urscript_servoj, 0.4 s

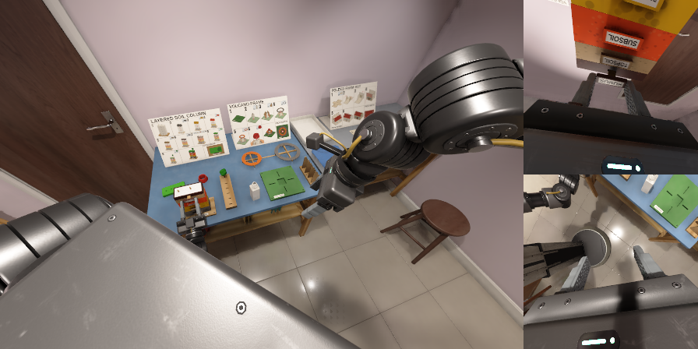R joints 108 9 -86 122 -68 12 -66, 373 35 482, -3 33 -94, 100 8 0, 74. L joints -21 -2 13 84 43 40 22, 321 501 180, 66 67 33, -71 70 0, 49. Torso joints 928. Base. Head 28 50. Camera 118 37 840, 57 30 -77, 47 -88 0
servoj([1.8857, 0.1651, -1.4998, 2.1293, -1.1807, 0.2047, -1.1511]) # right
rq_move(83) # right
servoj([-0.3717, -0.0432, 0.2221, 1.4601, 0.7495, 0.7035, 0.3770]) # left
rq_move(142) # left
set_torso([0.928])
set_base([0.000, 0.000, 0.0000])
set_head([0.4869, 0.8713])

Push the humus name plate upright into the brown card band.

servoj([1.8860, 0.1655, -1.4994, 2.1308, -1.1806, 0.2042, -1.1499]) # right
servoj([-0.3832, -0.0527, 0.2187, 1.4674, 0.7534, 0.7141, 0.3770]) # left
rq_move(145) # left
set_base([0.000, 0.000, -0.0002])
